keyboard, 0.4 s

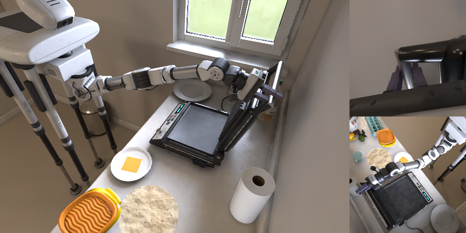R 351 439 566, 86 28 -43, -24 96 13, 23. Camera 880, 0 68 74, 100 -1 0

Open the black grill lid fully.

> a1 r2 w2 z15
